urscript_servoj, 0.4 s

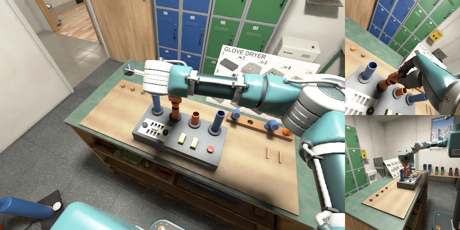R joints 89 0 -93 98 41 -94 98, 516 192 256, 19 1 -98, 98 0 19, 4, tips 15 37 124, 24 55 126, 7 56 125, -10 43 56, -22 42 51. Torso joints 807. Base. Camera 123 29 662, 56 25 -79, 40 -92 0
servoj([1.5582, -0.0050, -1.6146, 1.7121, 0.7219, -1.6439, 1.7023])
rq_move(245)
set_thumb([0.015, 0.037, 0.124])
set_index([0.024, 0.055, 0.126])
set_middle([0.007, 0.056, 0.125])
set_ring([-0.010, 0.043, 0.056])
set_little([-0.022, 0.042, 0.051])
set_torso([0.807])
set_base([0.000, 0.000, 0.0000])

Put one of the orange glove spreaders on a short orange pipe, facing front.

servoj([1.5445, -0.0160, -1.6208, 1.7071, 0.6983, -1.6743, 1.7568])
rq_move(255)
set_thumb([0.016, 0.049, 0.120])
set_index([0.022, 0.047, 0.123])
set_middle([0.006, 0.051, 0.122])
set_ring([-0.010, 0.042, 0.056])
set_little([-0.022, 0.041, 0.051])
